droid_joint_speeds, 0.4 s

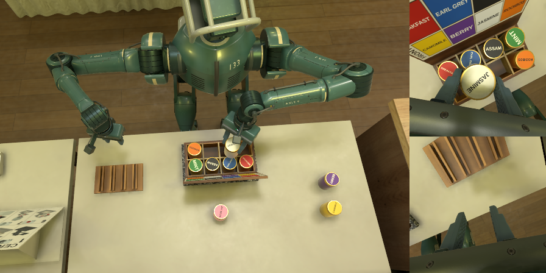R joints 136 90 -117 126 -78 106 -130, 308 -378 914, 0 0 -100, -22 -98 0, 40. L joints 127 33 -101 124 106 -69 51, 366 44 965, 26 -21 -94, -62 -79 0, 51. Torso joints 258. Base. Camera 698 -67 1929, -36 2 -93, 5 100 0

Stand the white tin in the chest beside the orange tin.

[0.00, 0.00, 0.00, 0.00, 0.00, 0.00, 0.00, 0.64, -0.09, -0.51, 0.06, -0.07, -0.12, 0.16, 0.24, 0.60, -0.001, 0.000, 0.000, 0.000]
